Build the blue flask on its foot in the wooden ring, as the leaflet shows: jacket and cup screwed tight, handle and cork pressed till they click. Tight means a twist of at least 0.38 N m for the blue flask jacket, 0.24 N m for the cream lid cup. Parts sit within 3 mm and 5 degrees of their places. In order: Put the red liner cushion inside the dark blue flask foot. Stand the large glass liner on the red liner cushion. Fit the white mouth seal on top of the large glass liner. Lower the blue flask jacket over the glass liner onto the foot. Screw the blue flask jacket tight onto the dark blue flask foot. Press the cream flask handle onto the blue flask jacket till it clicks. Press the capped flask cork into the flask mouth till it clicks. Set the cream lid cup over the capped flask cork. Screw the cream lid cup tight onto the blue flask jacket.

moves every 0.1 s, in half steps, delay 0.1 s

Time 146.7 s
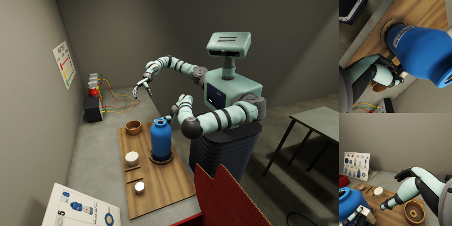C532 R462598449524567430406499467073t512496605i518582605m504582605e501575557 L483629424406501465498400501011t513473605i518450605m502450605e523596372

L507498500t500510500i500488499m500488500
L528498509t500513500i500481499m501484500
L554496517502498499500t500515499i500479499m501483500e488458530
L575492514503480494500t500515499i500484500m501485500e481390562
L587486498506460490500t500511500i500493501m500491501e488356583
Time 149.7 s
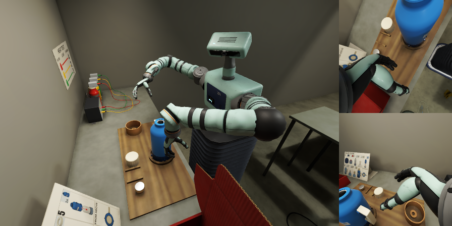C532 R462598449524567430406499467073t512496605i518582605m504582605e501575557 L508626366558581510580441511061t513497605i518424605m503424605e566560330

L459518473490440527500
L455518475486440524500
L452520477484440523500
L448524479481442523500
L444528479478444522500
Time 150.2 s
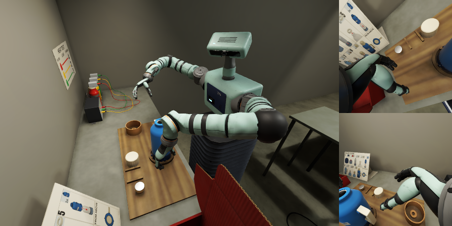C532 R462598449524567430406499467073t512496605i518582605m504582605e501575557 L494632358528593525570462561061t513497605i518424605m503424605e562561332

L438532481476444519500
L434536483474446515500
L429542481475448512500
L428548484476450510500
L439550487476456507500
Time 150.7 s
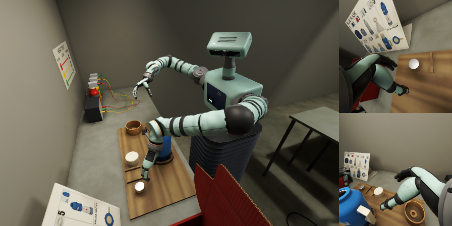C532 R462598449524567430406499467073t512496605i518582605m504582605e501575557 L475643352504599513532486594061t513497605i518424605m503424605e542566345

L453548490480466505500
L473536497486478504500
L491522501492486502500
L501508502
hold
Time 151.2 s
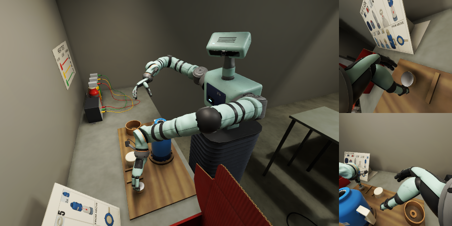C532 R462598449524567430406499467073t512496605i518582605m504582605e501575557 L465653350500600501508499600061t513497605i518424605m503424605e532574355

L503498501498500501500
hold
hold
L503498501
hold
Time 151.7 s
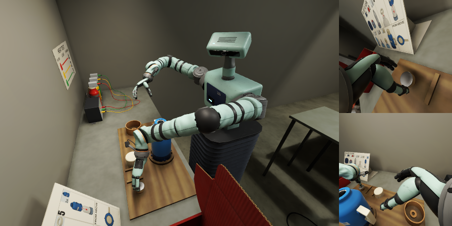C532 R462598449524567430406499467073t512496605i518582605m504582605e501575557 L465654350499600500507500600061t513497605i518424605m503424605e531574355

hold
L503500501
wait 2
L504496500
hold
L502510499
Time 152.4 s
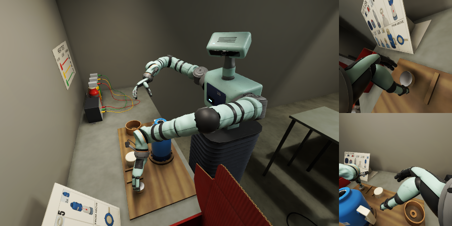C532 R462598449524567430406499467073t512496605i518582605m504582605e501575557 L465654350499600500508500600061t513497605i518424605m503424605e531574355

L499534498
L499544498501500497500
L502538499
L503522501
L504506500
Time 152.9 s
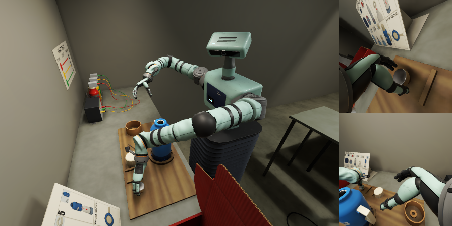C532 R462598449524567430406499467073t512496605i518582605m504582605e501575557 L465663350501600501508499600061t513497605i518424605m503424605e529581357

L504498500
hold
hold
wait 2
L502496499
hold
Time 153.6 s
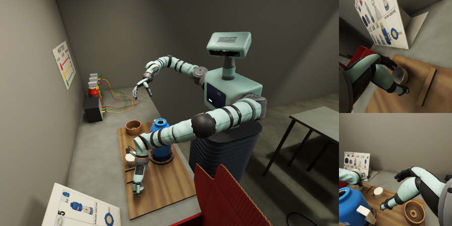C532 R462598449524567430406499467073t512496605i518582605m504582605e501575557 L465663350501600500508500600061t513497605i518424605m503424605e529582357

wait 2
Lt500496500i500506500m500505500
hold
Lt500496500i500506500m500505500
Lt500496500i500506500m500505500
Lt500496500i500505500m500505500
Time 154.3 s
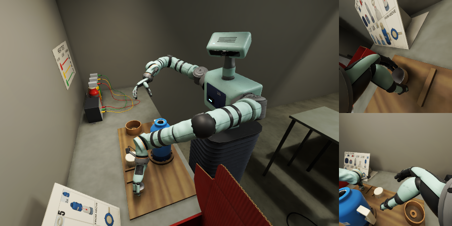C532 R462598449524567430406499467073t512496605i518582605m504582605e501575557 L465664350501600500508500600050t513493605i518432605m503430605e529582357

Lt500496500i500505500m500505500
Lt500496500i500505500m500505500
Lt500496500i500505500m500505500
Lt500501500i500499500m500505500
Lt500499500i499500500m500501500
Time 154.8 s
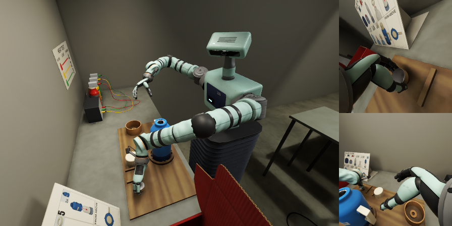C532 R462598449524567430406499467073t512496605i518582605m504582605e501575557 L465663350501600500508500600041t513490605i518437605m503437605e529582357

Lt500491499i500505499m500501499
Lt501483498i500510499m500503499
Lt501479496i500512497m500506498
Lt501481496
L502486499t502480496i499514497m500509498
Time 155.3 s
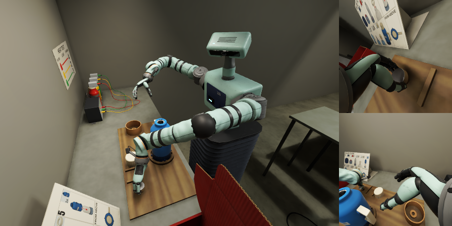C532 R462598449524567430406499467073t512496605i518582605m504582605e501575557 L465663350501600500508500600037t513487604i518438605m503437605e529582357

L502466499
L504438502498502501500e506458499
L506412506500504500500e513442495
L506394515500508500500e518434494
L508386525500510500500
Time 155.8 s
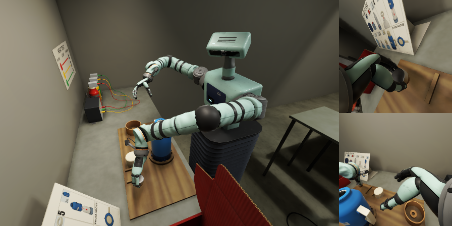C532 R462598449524567430406499467073t512496605i518582605m504582605e501575557 L465645351500600500511500599037t513488604i518438605m503438605e533568355

L510388533500512500500
L513392543499514498500
L519396552501520497500
L521402560501526497500
L524408565500532500500
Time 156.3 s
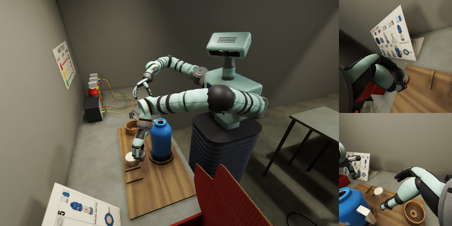C532 R462598449524567430406499467073t512496605i518582605m504582605e501576557 L469617364500600500528500596037t513488604i518438605m503438605e540550356

L525416571500538500500
L530428575501544497500
L535438579501548497500t500480496m501507498
L541450583502550499500
L546464587502552499500
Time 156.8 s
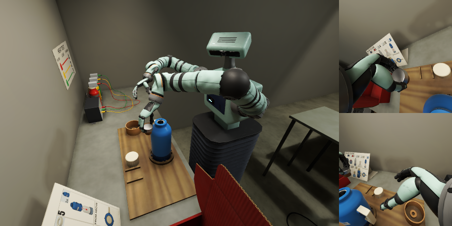C532 R462598449524567430406499467073t512496605i518582605m504582605e501576557 L477599385500600499564500577037t513488604i518438605m503438605e549540355

L549480587500548500500
L549496580500540500500
L543508565501530497500
L530516543501522497500
L516514523502512499500
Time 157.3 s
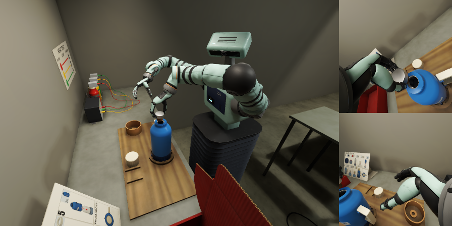C532 R462598449524567430406499467073t512496605i518582605m504582605e501576557 L488599404500600498586501551037t512488604i518438605m503438605e550538356

hold
L504500500502502499500
hold
hold
L500510500503500498500t502469491i499520494m501511496
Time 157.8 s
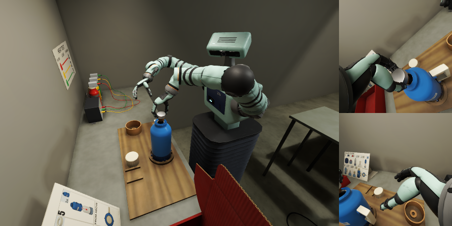C532 R462598449524567430406499467073t512496605i518582605m504582605e501576557 L489601405501600499587500549037t512488604i518438605m503438605e549539356

L497522499505498497500t504459484i499527490m501515495
L497526499t504458484i499528490
L502524499503500501500t505458483m500516495
L503520498i502529490
L503514498
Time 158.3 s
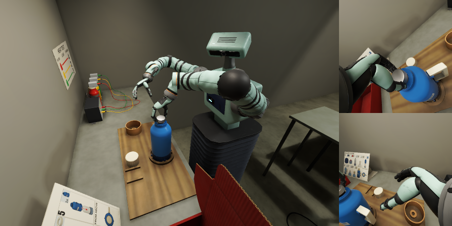C532 R462598449524567430406499467073t512496605i518582605m504582605e501576557 L488607405502600502587497549036t514487605i512439605m502439605e547542355

L504510500
L504508500t501458483i504529489
L504512500
L504516500
L503518498501500497500t500458483i505530489
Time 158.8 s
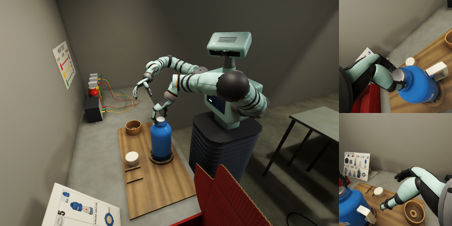C532 R462598449524567430406499467073t512496605i518582605m504582605e501576557 L487609405501600502587498549036t515486605i512438605m502439605e546543355

L503520498t503458483i505529490
hold
L504516500
L504510500
L504504500
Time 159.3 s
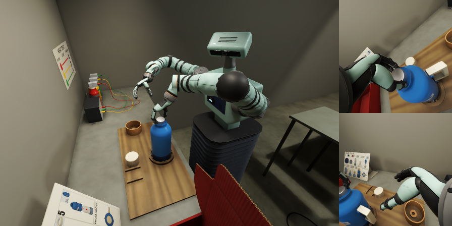C532 R462598449524567430406499467073t512496605i518582605m504582605e500576556 L488609405502600502587498550035t516486605i521440605m502438605e546543355

L504500500
L504498500
L504498500
hold
hold
R522496506496500498500 Lt500477494i497514496m501508498
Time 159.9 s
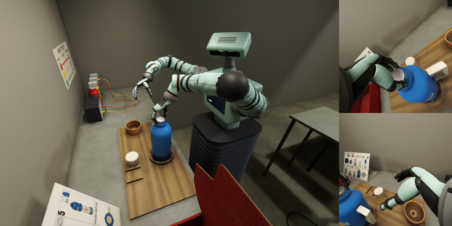C532 R462598449524567430406499467073t512496605i518582605m504582605e501576557 L488609405502600502587497549035t516486605i521440605m502438605e546543355

R543496514491500496500 Lt500501500i500501500m500501500
R555498519487500494500 Li500499500m500499500
R557498518484498493500 Lt500501500i501499500m500499500
R546498515487498494500 Lt500501500i500498500m500498500
R533498509493500495500 Lt500502500i500498500m500498500
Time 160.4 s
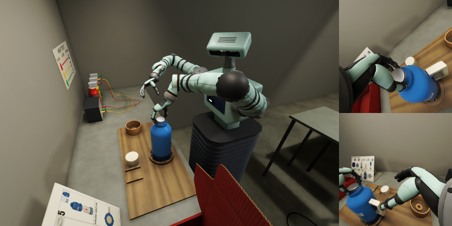C532 R474597453527557423406500467073t512496605i518582605m504582605e510573565 L488609405502600502587497549040t516489605i522437606m502436605e546543355

R518498503 Lt499506500i499492500m501492500
L502494499t498509499i497486499m501485499
L502470499500504500500t498512500i497484500m501482500
L495448499500512500500t498514500i498484500m501482500
L471444498500532500500t499513499i499487499
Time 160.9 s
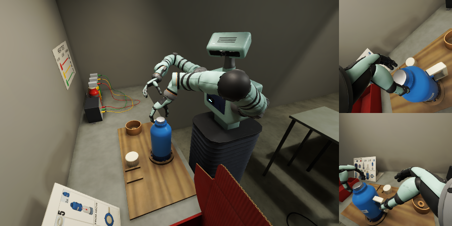C532 R476598454528556422406501467073t512496605i518582605m504582605e511573566 L487603405503600502589497546074t514503605i519418606m503416605e548542354

L447450496501554502500
L436468489501564502500
L436486486501566502500
L440500484499568503500
L441510481500568504500
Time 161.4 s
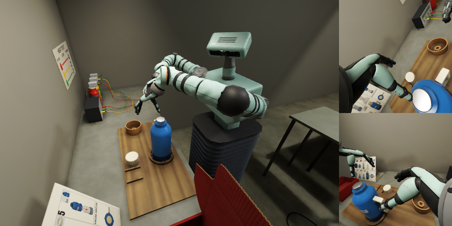C532 R476598454528556422406501467073t512496605i518582605m504582605e511573566 L470597403504600500599496490081t513510603i518412605m504410605e545555347

L443522478502568503500
L446536476502568503500
L449556472502564503500
L452572470501558502500
L462590474499550503500
